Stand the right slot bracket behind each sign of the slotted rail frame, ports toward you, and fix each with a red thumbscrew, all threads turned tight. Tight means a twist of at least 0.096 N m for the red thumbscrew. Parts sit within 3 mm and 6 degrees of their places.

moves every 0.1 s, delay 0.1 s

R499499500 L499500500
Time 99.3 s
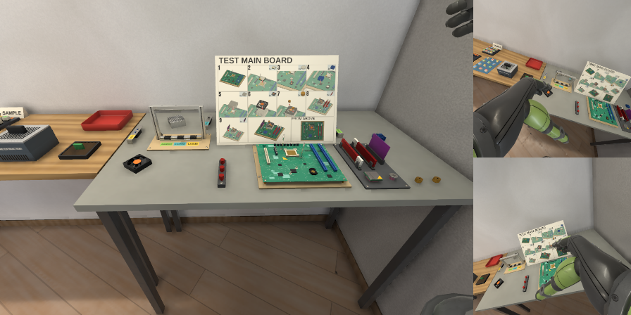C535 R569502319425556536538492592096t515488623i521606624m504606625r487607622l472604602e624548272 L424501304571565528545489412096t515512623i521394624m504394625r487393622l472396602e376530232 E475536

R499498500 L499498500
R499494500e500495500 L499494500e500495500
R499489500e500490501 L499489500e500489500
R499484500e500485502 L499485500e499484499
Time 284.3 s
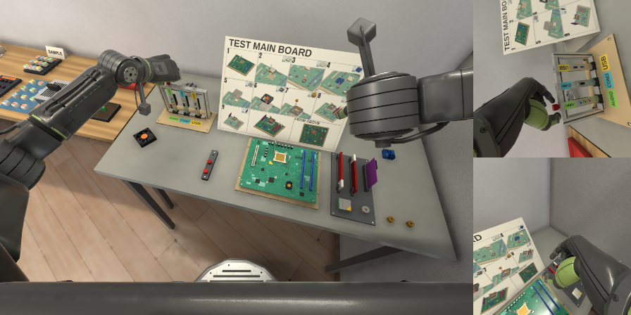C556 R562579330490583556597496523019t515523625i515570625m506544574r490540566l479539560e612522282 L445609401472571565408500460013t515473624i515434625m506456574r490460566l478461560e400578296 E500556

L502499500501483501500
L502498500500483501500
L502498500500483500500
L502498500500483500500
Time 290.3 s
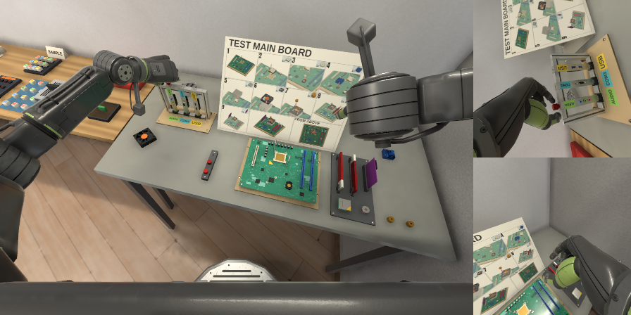C556 R562579330490583556597496523019t515523625i515570625m506544574r490540566l479539560e612522282 L445609401477570567405499468012t515472625i515434626m506457574r490459564l478461559e399576296 E500556

L502499499500492500500
L502499499500488500500
L502499500500485500500
L502498500500484500500
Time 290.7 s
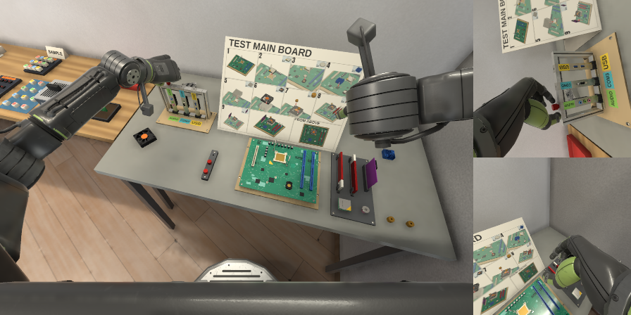C556 R562579330490582556597496523019t515523625i515570625m506544574r490540566l479539560e612522282 L445609401467571563412499453012t515472625i515434626m507457574r490459566l479461560e401578297 E500556

L503498500500483500500
L503499500500482500500
L502499500501482500500
L501498500501483500500
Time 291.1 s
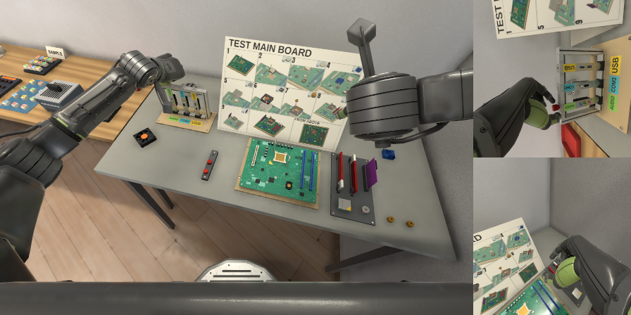C556 R562580330490583556597496523019t515523625i515570625m506544574r490540566l479539560e612522282 L446609401454571553424499435012t515472625i515434626m507457574r490459566l479461560e405580299 E500556

L501498500501483500500
L502498500500483500500
L502499500500484500500
L501499500500487501500
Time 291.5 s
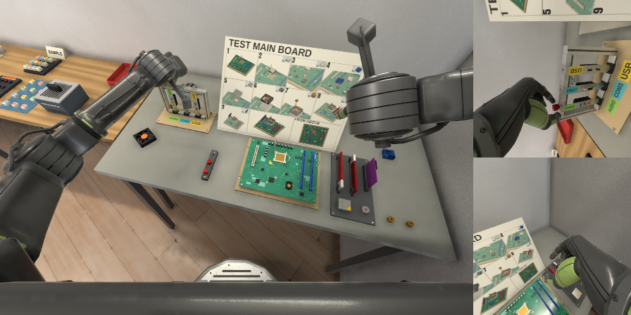C556 R562580330490583556597496523019t515523625i515570625m506544574r490540566l479539560e612522282 L446609401441571539445500416012t515472625i515434626m507457574r490459566l479461560e415582303 E500556

L501499500500491501500
L501499500500495500500
L500499499500497500500
hold
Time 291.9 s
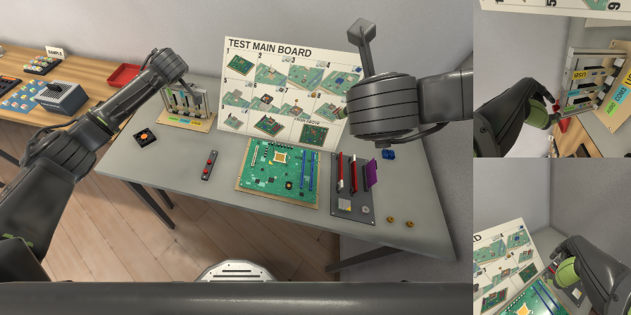C556 R562580330490583556597496523019t515523625i515570625m506544574r490540566l479539560e612522282 L446609401437570533454500411012t515472625i515434626m507457574r490459566l479461560e419582304 E500556

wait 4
L498499499
Lt500494500i500506500
hold
Lt500494500i500506500
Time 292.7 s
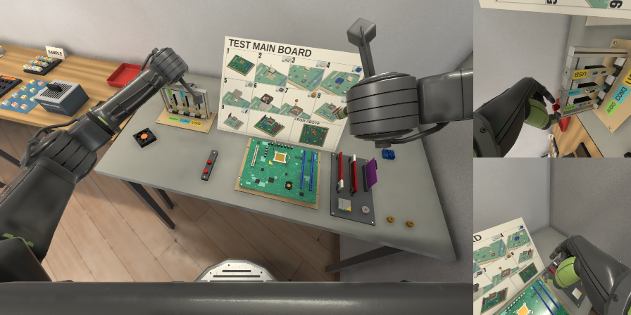C556 R562580330490582556597496523019t515523625i515570625m506544574r490540566l479539560e612522282 L446609401437570533454500411008t515470625i515437626m507457574r490459566l479461560e419582304 E500556

Lt500494500i501506500
Lt500495500i500502500
Lt500493497i501508497l500500499
L499499499t502481492i504520491m500500498r500500498l500500498
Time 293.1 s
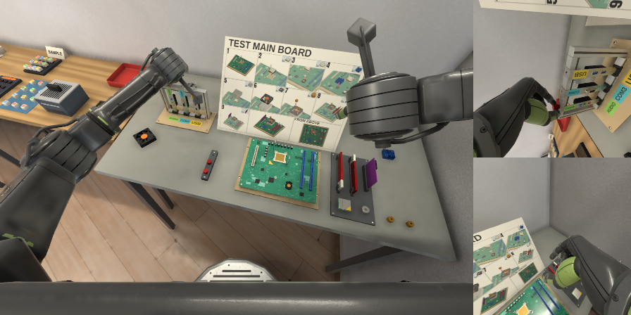C556 R562580330490582556597496523019t515523625i515570625m506544574r490540566l479539560e612522282 L446609401437570533454500411002t515466625i516440626m507457574r490459566l479461560e418582304 E500556

Lt503470486i506531485m500500497r500500497l500500497
L500499499500501499500t504468484i506532483m500500497
L500499498500504499500m500500497r500500497l501500497
L499498497500508500500m500500497r500500497
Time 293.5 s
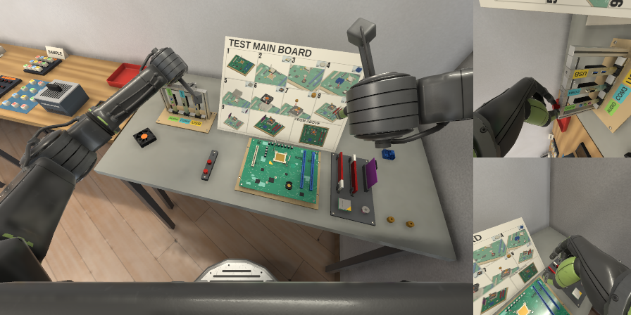C556 R562580330490583556597496523019t515523625i515570625m506544574r490540566l479539560e612522282 L446609401437571533453500412000t515464624i517442625m507456571r490459563l479461557e418582304 E500556

L499498497500512500500m500500497l501499498
L499498497500515500500t504469485m500500497r499500497l500500498
L498498497500517500500
L498499497500518500500m500500497r500499497l500500498
